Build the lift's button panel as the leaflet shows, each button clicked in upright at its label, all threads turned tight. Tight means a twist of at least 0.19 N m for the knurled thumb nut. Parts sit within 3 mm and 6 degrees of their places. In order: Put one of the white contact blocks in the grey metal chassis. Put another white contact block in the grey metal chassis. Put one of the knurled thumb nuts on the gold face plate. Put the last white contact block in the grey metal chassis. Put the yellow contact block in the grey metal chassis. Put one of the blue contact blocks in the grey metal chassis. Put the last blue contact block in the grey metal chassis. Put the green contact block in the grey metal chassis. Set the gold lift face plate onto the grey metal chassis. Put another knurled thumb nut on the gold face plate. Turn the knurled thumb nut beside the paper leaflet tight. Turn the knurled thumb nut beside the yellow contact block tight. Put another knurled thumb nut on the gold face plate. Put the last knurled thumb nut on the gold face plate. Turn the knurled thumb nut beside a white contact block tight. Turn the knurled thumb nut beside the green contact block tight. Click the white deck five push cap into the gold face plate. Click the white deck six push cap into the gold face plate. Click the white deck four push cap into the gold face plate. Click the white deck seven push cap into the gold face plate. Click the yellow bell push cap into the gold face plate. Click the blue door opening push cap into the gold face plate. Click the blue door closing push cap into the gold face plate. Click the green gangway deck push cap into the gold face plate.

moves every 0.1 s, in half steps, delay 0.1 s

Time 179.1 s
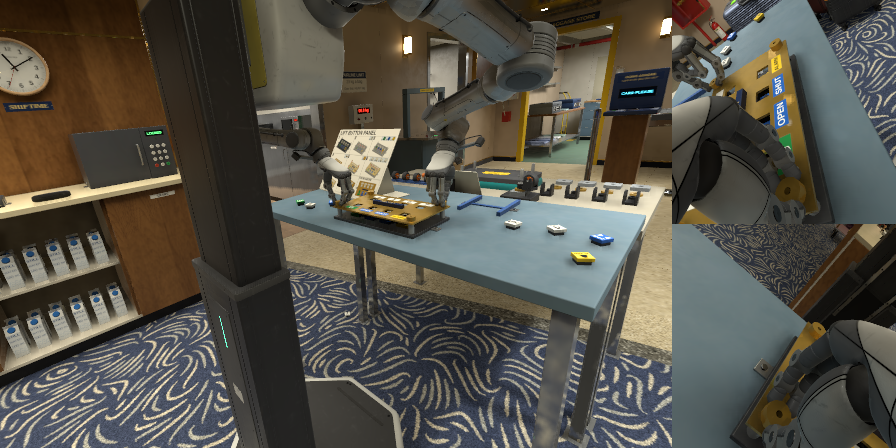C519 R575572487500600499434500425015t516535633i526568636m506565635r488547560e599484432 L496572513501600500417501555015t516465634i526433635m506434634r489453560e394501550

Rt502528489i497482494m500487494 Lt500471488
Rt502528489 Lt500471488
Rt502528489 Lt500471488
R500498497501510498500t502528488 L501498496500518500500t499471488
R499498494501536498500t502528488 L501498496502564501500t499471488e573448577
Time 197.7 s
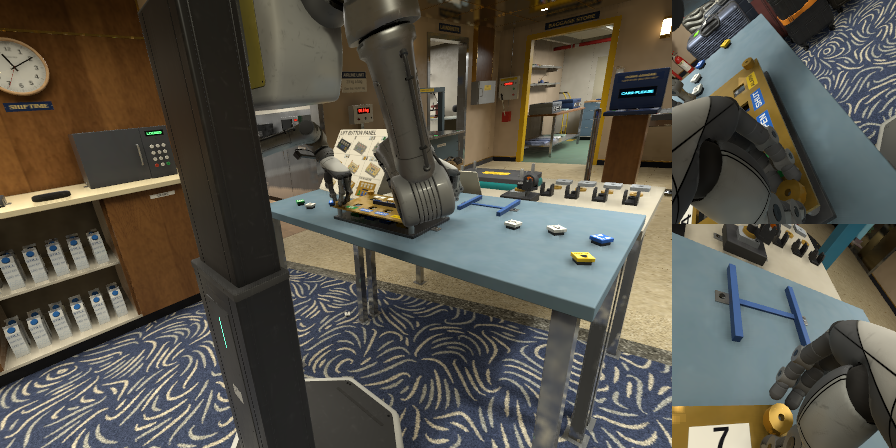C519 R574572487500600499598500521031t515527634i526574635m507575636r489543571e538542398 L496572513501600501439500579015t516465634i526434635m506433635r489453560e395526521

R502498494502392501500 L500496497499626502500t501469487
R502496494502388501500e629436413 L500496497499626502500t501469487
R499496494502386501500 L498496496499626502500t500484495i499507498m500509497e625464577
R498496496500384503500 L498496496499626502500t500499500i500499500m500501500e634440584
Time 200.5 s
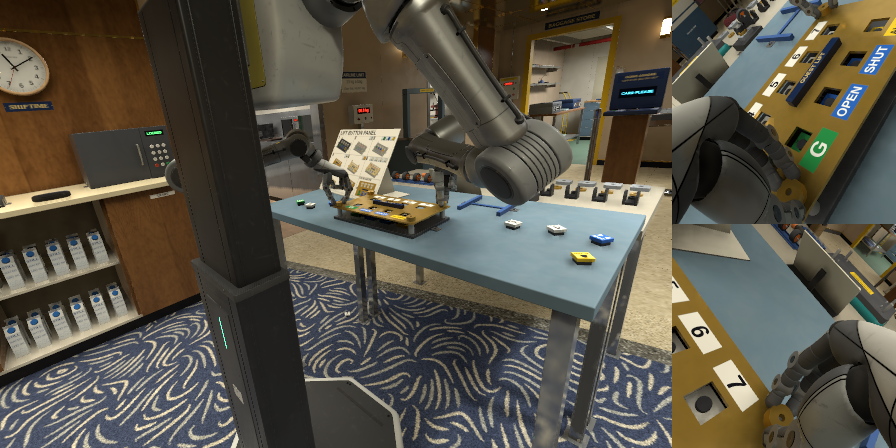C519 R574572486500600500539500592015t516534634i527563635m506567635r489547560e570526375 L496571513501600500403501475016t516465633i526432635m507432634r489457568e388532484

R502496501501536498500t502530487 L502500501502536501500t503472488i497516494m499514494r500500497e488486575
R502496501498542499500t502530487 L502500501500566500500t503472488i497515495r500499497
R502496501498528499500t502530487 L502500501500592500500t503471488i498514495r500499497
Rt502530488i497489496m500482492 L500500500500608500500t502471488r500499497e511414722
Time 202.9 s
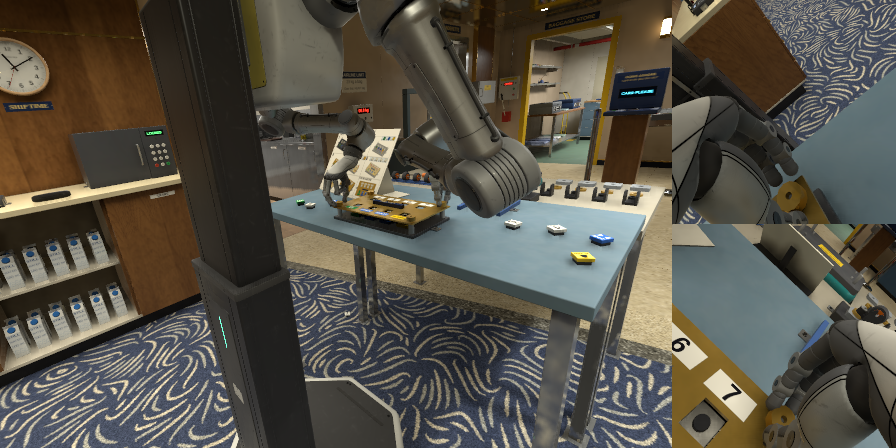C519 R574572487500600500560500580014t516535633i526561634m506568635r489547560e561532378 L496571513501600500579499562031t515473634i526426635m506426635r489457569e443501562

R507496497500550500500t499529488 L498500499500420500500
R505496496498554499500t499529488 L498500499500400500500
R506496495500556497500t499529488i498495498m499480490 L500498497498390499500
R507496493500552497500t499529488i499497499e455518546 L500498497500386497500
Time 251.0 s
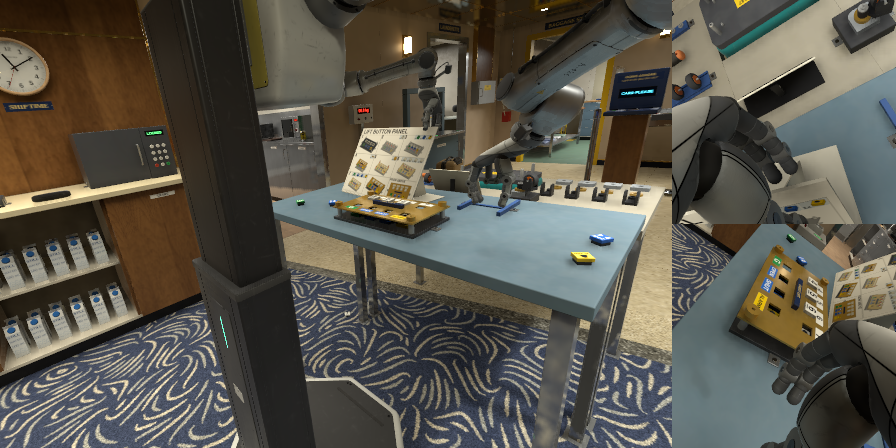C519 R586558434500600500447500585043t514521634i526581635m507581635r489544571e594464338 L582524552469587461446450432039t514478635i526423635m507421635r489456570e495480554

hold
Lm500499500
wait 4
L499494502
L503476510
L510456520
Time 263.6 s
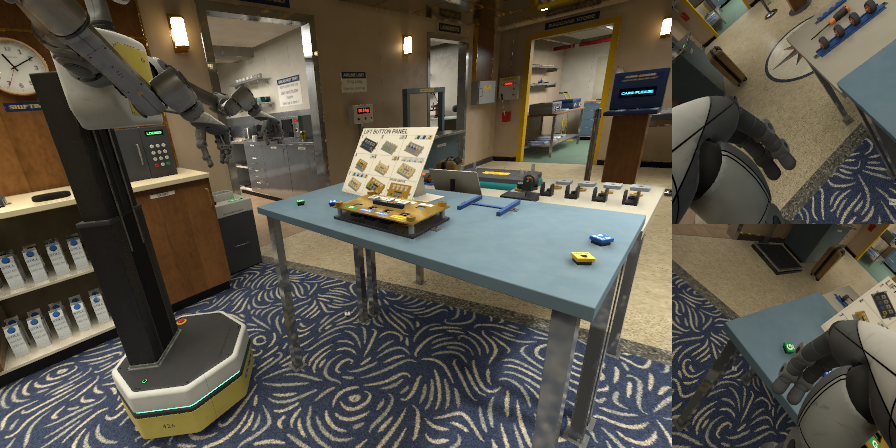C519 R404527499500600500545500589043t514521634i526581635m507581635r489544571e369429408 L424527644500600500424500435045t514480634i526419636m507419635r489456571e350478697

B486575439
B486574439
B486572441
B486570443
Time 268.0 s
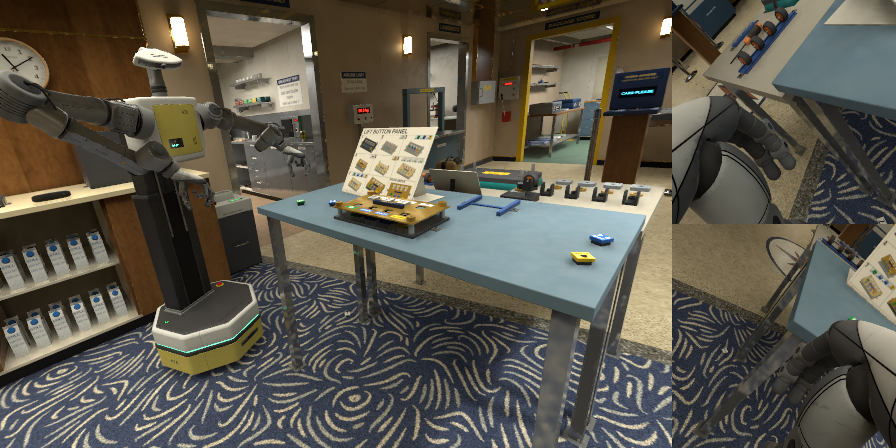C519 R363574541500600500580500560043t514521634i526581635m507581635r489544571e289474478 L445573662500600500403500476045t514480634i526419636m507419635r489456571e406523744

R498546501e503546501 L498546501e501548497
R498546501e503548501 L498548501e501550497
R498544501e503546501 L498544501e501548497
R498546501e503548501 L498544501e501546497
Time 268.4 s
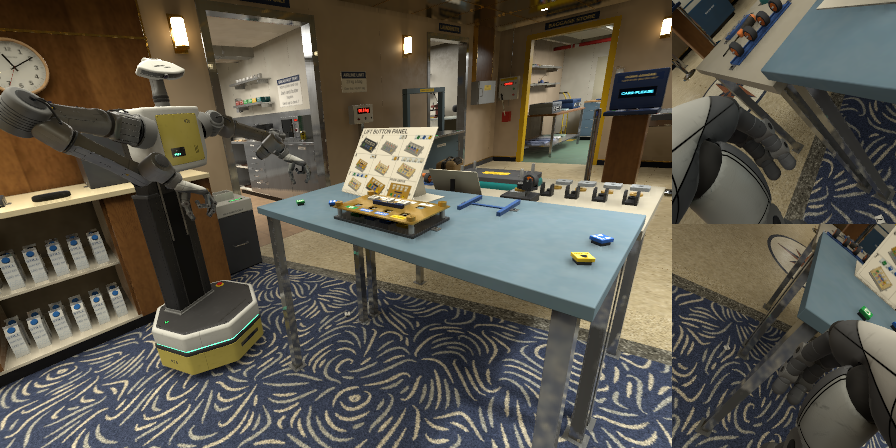C519 R363582541500600500580500560043t514521634i526581635m507581635r489544571e289482478 L445582662500600500403500476045t514480634i526419636m507419635r489456571e406530744

R498544501e503546501 L498542501e502544499
R498544501e504546500 L498544501e501546497
R498540501e503542501 L498542501e501544497
R498540501e503542501 L498540501e501544497
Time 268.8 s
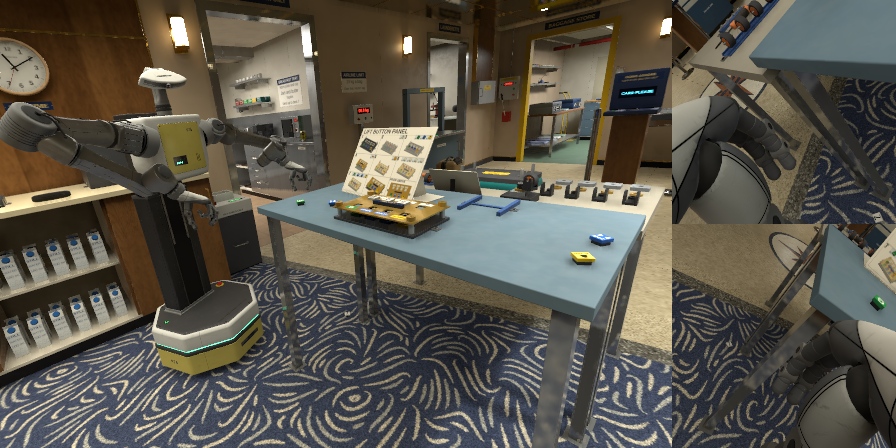C519 R363591541500600500580500560043t514521634i526581635m507581635r489544571e289491478 L445591662500600500403500476045t514480634i526419636m507419635r489456571e406540744

R498542501e503544501 L498542501e502544499
R498544501e503544501 L498544501e502546499
R498546501e504548500 L498546501e501548497
R498542501e503544501 L498542501e501546497
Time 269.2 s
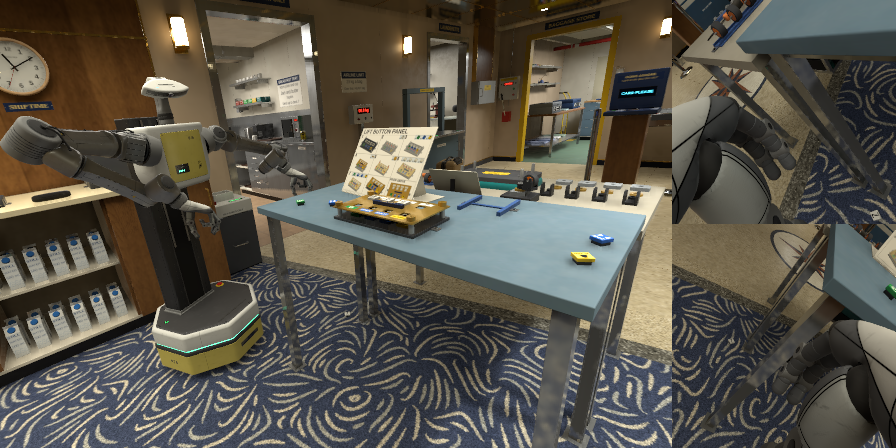C519 R363600541500600500580500560043t514521634i526581635m507581635r489544571e289500478 L445600662500600500403500476045t514480634i526419636m507419635r489456571e406549744

R498542501e503544501 L498542501e501544497
R498544501e504546500 L498544501e501544497
R498542501e504544500 L500542500e501544497
R498538501e503540501 L500538500e502542499
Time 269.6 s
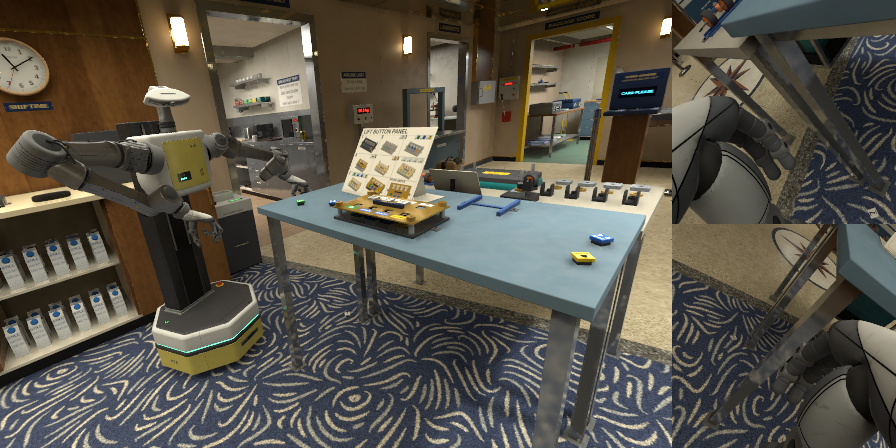C519 R363611541500600500580500560043t514521634i526581635m507581635r489544571e289512478 L445610662500600500403500476045t514480634i526419636m507419635r489456571e405560743

R498540501e503542501 L498540501e502544499
R498544501e503546501 L498542501e502546499
R500546500e503548501 L498544501e502548499
R500542500e503544501 L498542501e502546499
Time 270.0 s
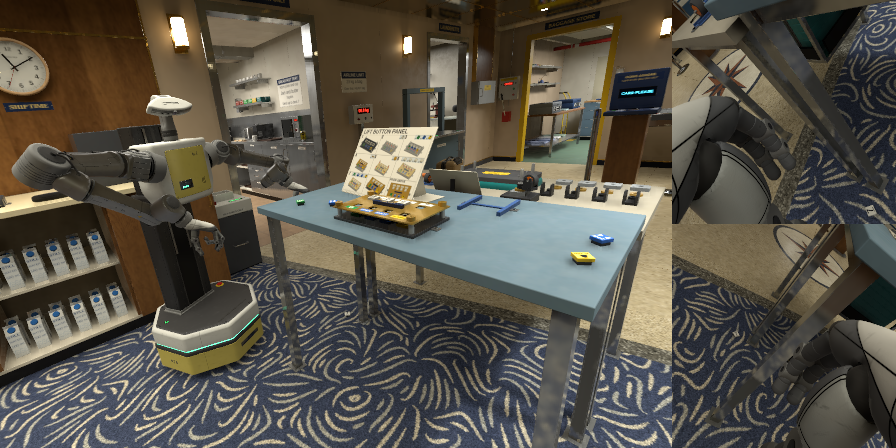C519 R363619541500600500580500560043t514521634i526581635m507581635r489544571e289518478 L445618662500600500403500476045t514480634i526419636m507419635r489456571e406567744

R498536501e501538502 L498536501e503542498
R498528501e498532501 L498528501e503536498
R498522501e500524500 L500520500e502526499
R498514501e504516500 L500514500e501518497
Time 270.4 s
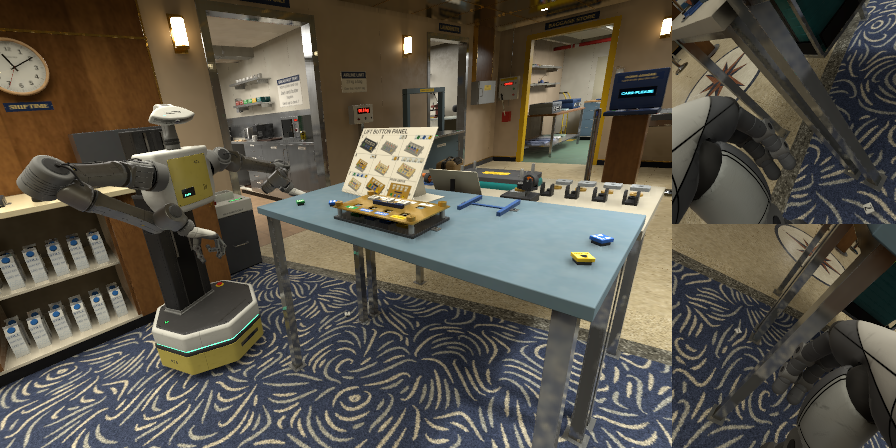C519 R363626541500600500580500560043t514521634i526581635m507581635r489544571e288526478 L445625662500600500403500476045t514480634i526419636m507419635r489456571e406575744

R498508501e504510500 L498510501e501510497
hold
L498500501
hold
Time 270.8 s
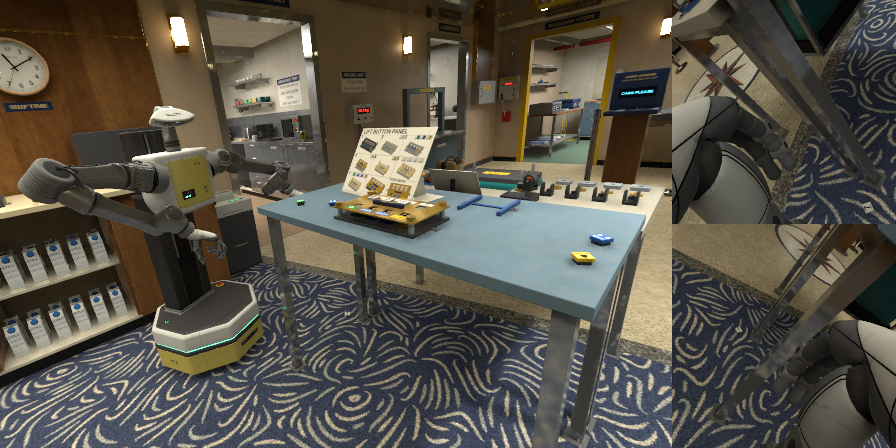C519 R363627541500600500580500560043t514521634i526581635m507581635r489544571e288528478 L445627662500600500403500476045t514480634i526419636m507419635r489456571e406578744

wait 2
R498502501 L498502501
R498508501e504510500 L498508501e501510497
R498516501e504518500 L500516500e502518499
R500522500e503524501 L500522500e502526499
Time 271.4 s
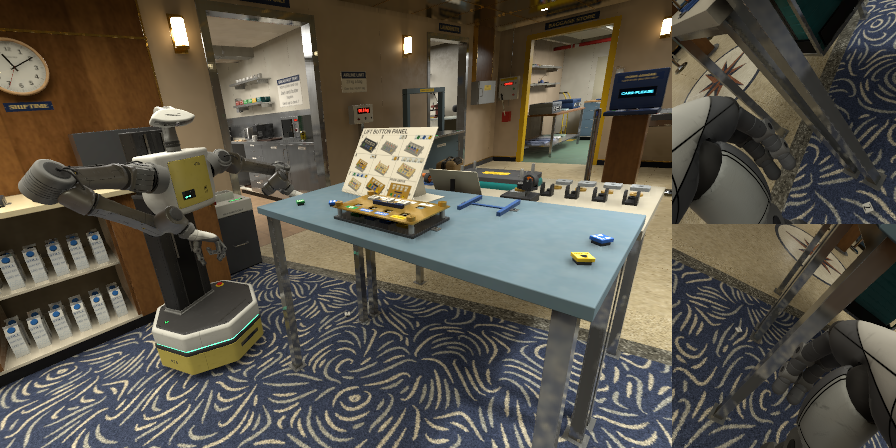C519 R363628541500600500580500560043t514521634i526581635m507581635r489544571e288529478 L445628662500600500403500476045t514480634i526419636m507419635r489456571e406578744

R500528500e503530501 L498528501e502532499
R498534501e503536501 L498534501e502538499
R498540501e503542501 L498540501e502542499
R498548501e503550498 L500546500e501548497
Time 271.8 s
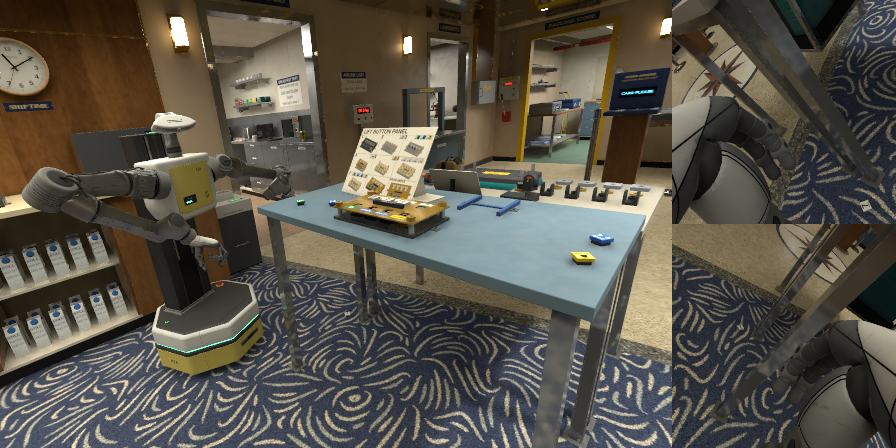C519 R363635541500600500580500560043t514521634i526581635m507581635r489544571e288535478 L445635662500600500403500476045t514480634i526419636m507419635r489456571e406584744

R498554501e505554497 L498552501e499550498
R498556501e506556499 L498556501e497552499
R498552501e504552500 L498552501e499552498
R500546500e503550501 L498548501e501550497
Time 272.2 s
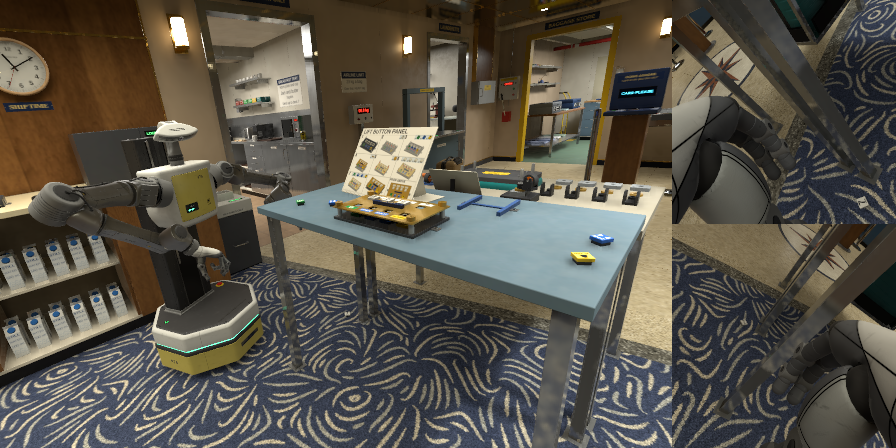C519 R363646541500600500580500560043t514521634i526581635m507581635r489544571e289546478 L445646662500600500403500476045t514480634i526419636m507419635r489456571e406594744

R500542500e502546499 L498544501e502548499
R498546501e503548501 L498546501e499548498
R498544501e504546500 L498542501e501546497
R498544501e504544500 L500542500e501544497
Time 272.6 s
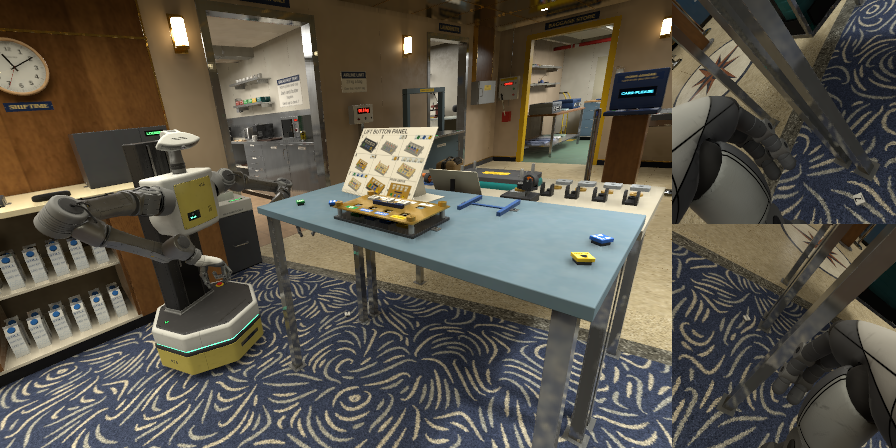C519 R363656541500600500580500560043t514521634i526581635m507581635r489544571e289556478 L445656662500600500403500476045t514480634i526419636m507419635r489456571e406604744

R498540501e503542501 L500540500e502542499
R498540501e502542499 L498540501e502542499
R500542500e502544499 L498542501e500544500
R500542500e503544501 L498542501e499544498
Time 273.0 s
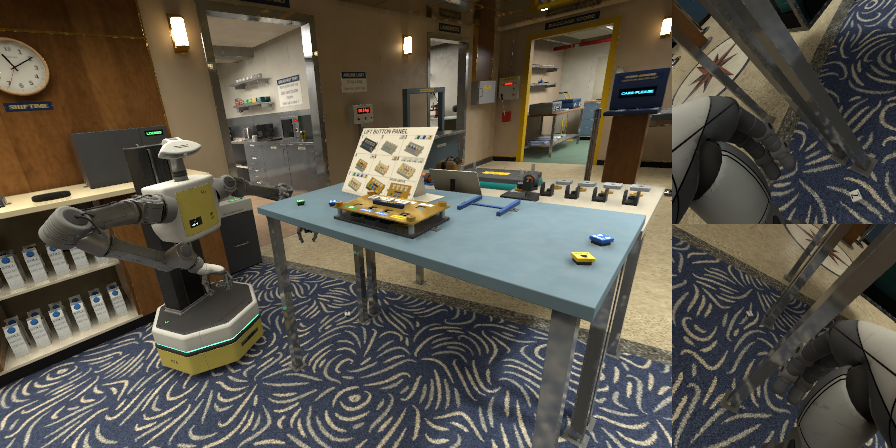C519 R363665541500600500580500560043t514521634i526581635m507581635r489544571e289564478 L445664662500600500403500476045t514480634i526419636m507419635r489456571e406613743

R498542501e503544501 L500542500e501544497
R498540501e502542499 L498540501e502542499
R498540501e503542501 L498540501e502544499
R500544500e503546501 L498544501e502546499
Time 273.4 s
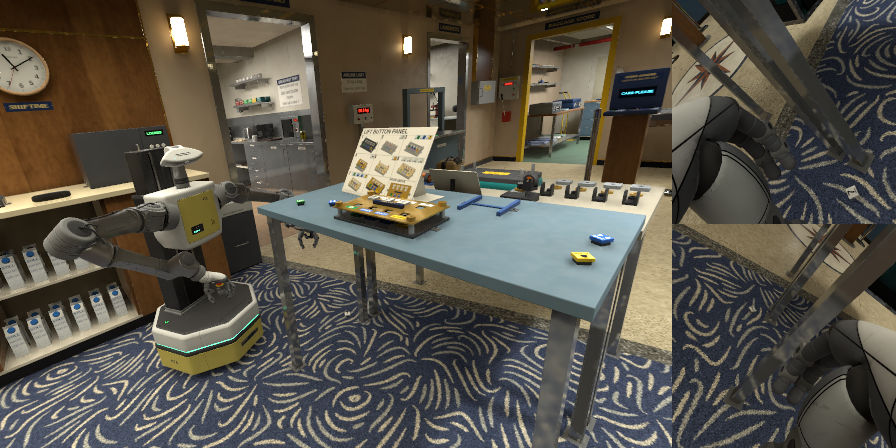C519 R363674541500600500580500560043t514521634i526581635m507581635r489544571e289573478 L445673662500600500403500476045t514480634i526419636m507419635r489456571e406622743

R500548500e502550499 L500548500e501550497
R498546501e502548499 L500546500e501548497
R498542501e502542499 L500542500e502544499
R498542501e503544501 L498542501e500544500
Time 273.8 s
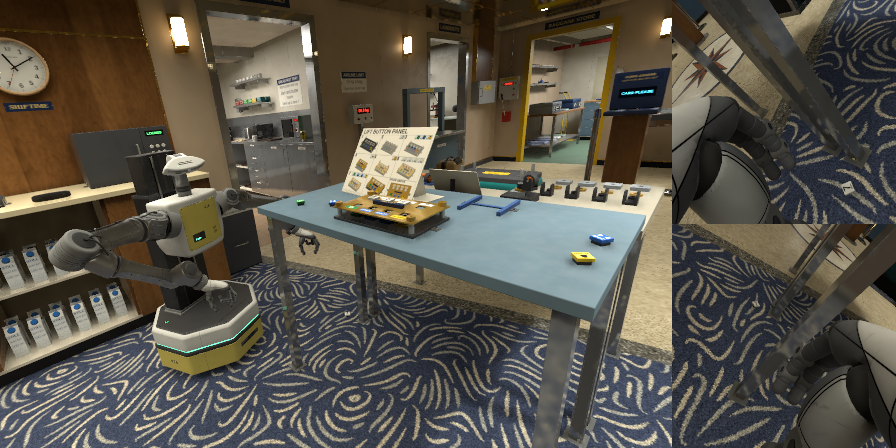C519 R363684541500600500580500560043t514521634i526581635m507581635r489544571e289585478 L445684662500600500403500476045t514480634i526419636m507419635r489456571e406633743

R500542500e502544499 L498542501e500546500
R500540500e502542499 L498540501e502544499
R500542500e502544499 L500542500e502544499
R498546501e502546499 L500544500e501546497
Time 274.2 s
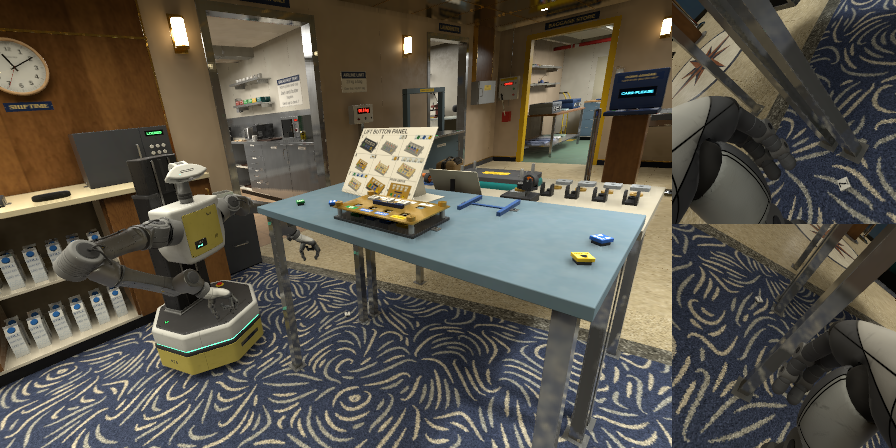C519 R363692541500600500580500560043t514521634i526581635m507581635r489544571e289592478 L445692662500600500403500476045t514480634i526419636m507419635r489456571e406640744

R498542501e502544499 L500542500e501546497
R498542501e502542499 L498542501e500544500
R500542500e502544499 L498542501e500544500
R500542500e502544499 L498542501e502544499
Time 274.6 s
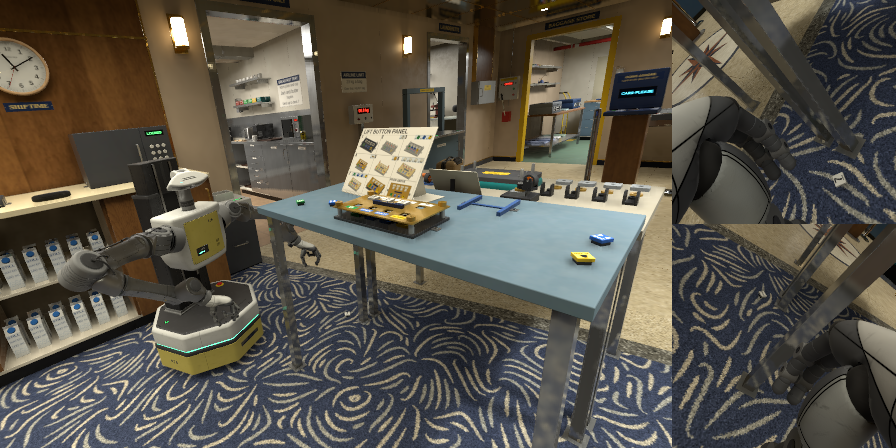C519 R363701541500600500580500560043t514521634i526581635m507581635r489544571e289601478 L445701662500600500403500476045t514480634i526419636m507419635r489456571e406649743

R500542500e502544499 L500542500e502546499
R498544501e502546499 L500544500e502548499
R498546501e502548499 L500546500e499548498
R498542501e502544499 L498542501e500544500
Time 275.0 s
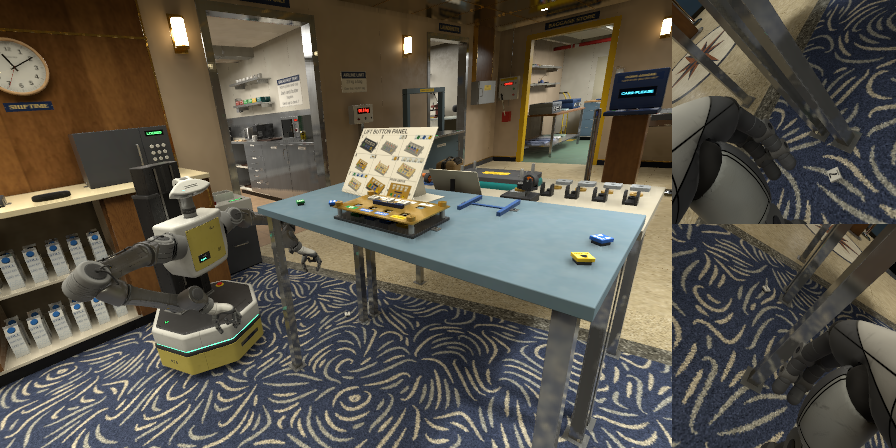C519 R363710541500600500580500560043t514521634i526581635m507581635r489544571e289610478 L445710662500600500403500476045t514480634i526419636m507419635r489456571e406659743

R500540500e503540501 L498538501e502542499
R500542500e503544501 L498542501e502546499
R500544500e500546500 L500544500e502548499
R500540500e500544500 L500540500e502546499
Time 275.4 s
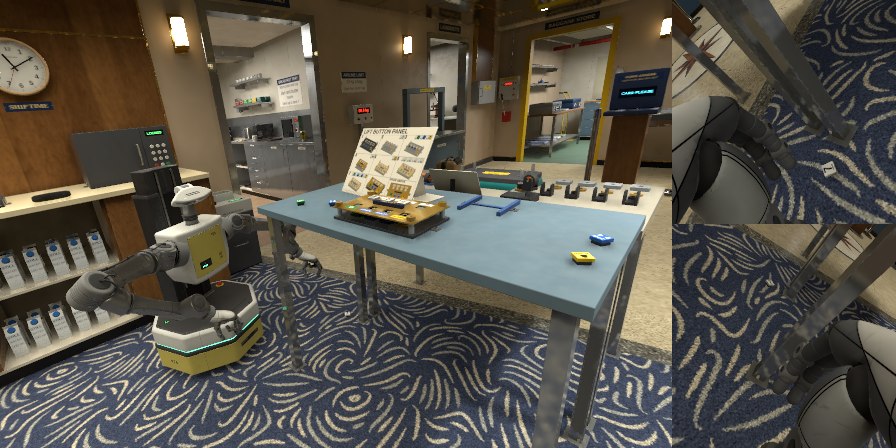C519 R363719541500600500580500560043t514521634i526581635m507581635r489544571e289619478 L445719662500600500403500476045t514480634i526419636m507419635r489456571e406668744

R500532500e498536501 L500532500e503540498
R498526501e500528500 L500526500e502530499
R498520501e502522499 L500520500e502522499
R500512500e502514499 L500512500e500514500
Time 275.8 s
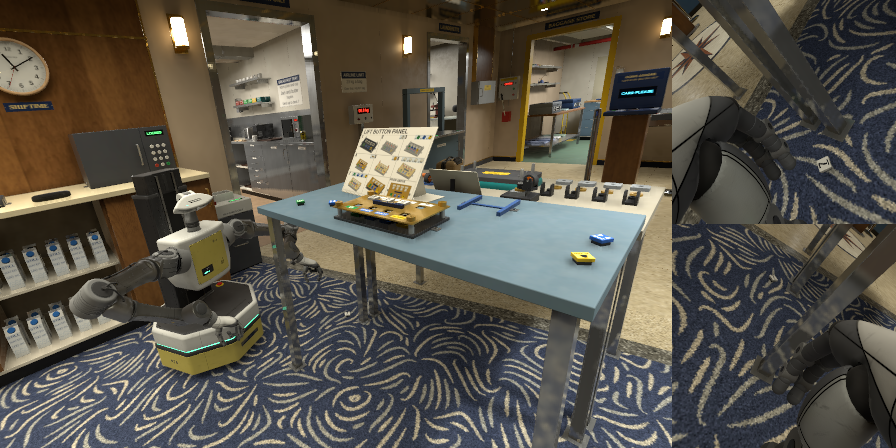C519 R363726541500600500580500560043t514521634i526581635m507581635r489544571e288627478 L445726662500600500403500476045t514480634i526419636m507419635r489456571e406676743

R500508500
hold
hold
hold
L512520505500502500500
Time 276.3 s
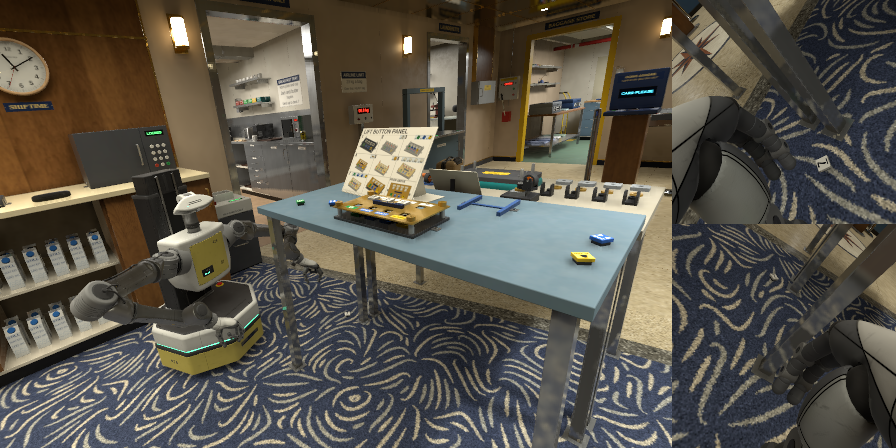C519 R363727541500600500580500560043t514521634i526581635m507581635r489544571e288629478 L445727662500600500403500476045t514480634i526419636m507419635r489456571e406677743

L528540509500504500500
L543560515500504500500
L551570517500506500500
L556576516499506498500
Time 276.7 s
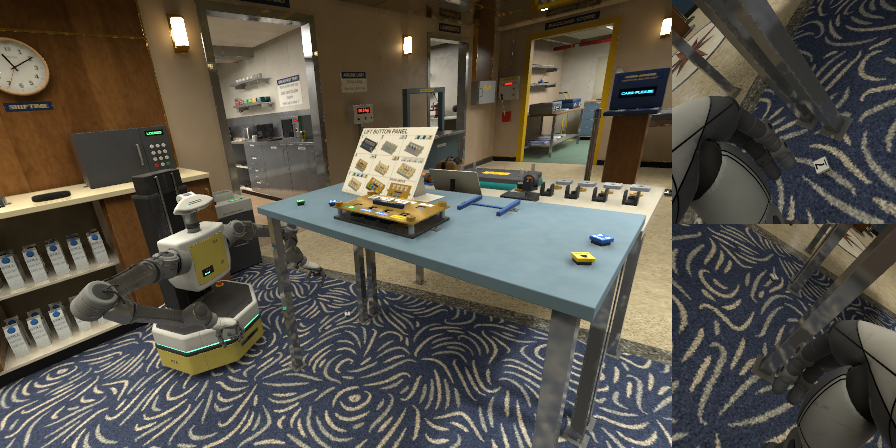C519 R363727541500600500580500560043t514521634i526581635m507581635r489544571e288629478 L450734663500600501403500478045t514480634i526419636m507419635r489456571e405679744

L557578518499506498500e494520497
L555578519499506498500
L557576518499508498500
L557576518499506498500
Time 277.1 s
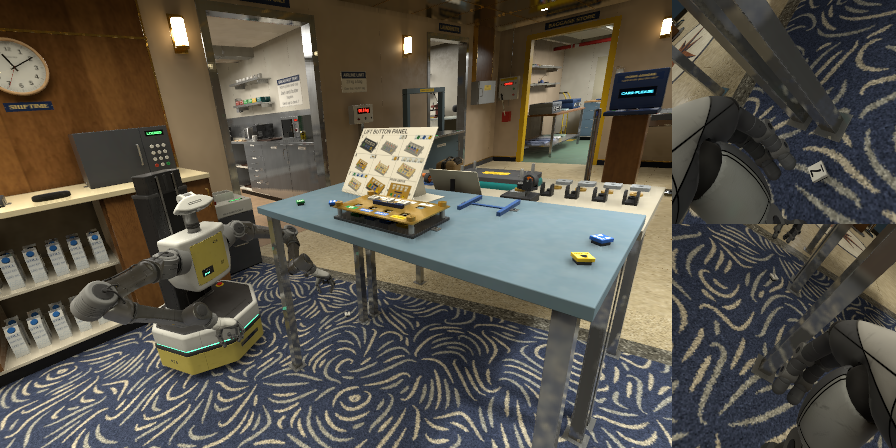C519 R363728541500600500580500560043t514521634i526581635m507581635r489544571e288629478 L462750667499600501402499482045t514480634i526419636m507419635r489456571e403684743

L558574517499506498500
L559574519499506498500e505526476
L561572518499508498500
L564568519499508498500
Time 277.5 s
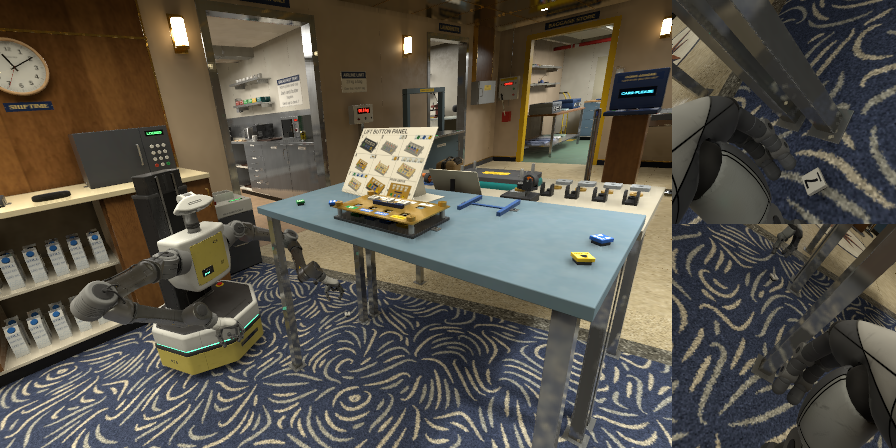C519 R363727541500600500580500560043t514521634i526581635m507581635r489544571e288629478 L474766670499600501401499487045t514480634i526419636m507419635r489456571e404689739

L561564518499506498500
L553552516499506498500
L540538514
L523520508
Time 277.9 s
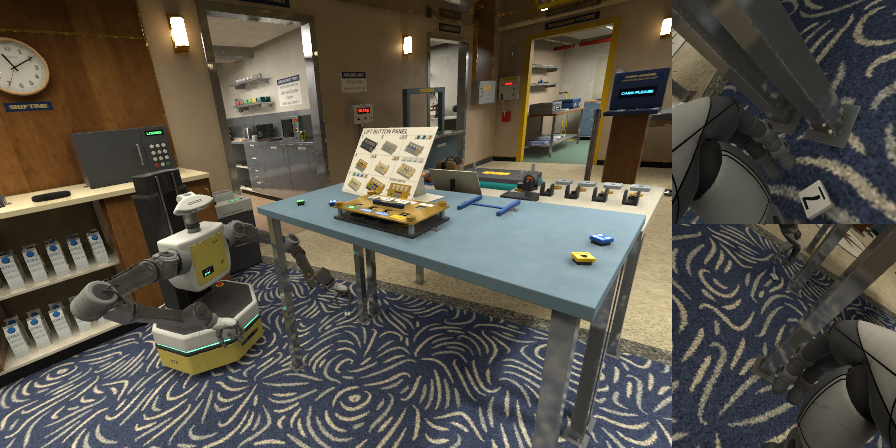C519 R363727541500600500580500560043t514521634i526581635m507581635r489544571e288629478 L486779673499600500400499492045t514480634i526419636m507419635r489456571e406695732

L508506502
L502498499
hold
hold
hold
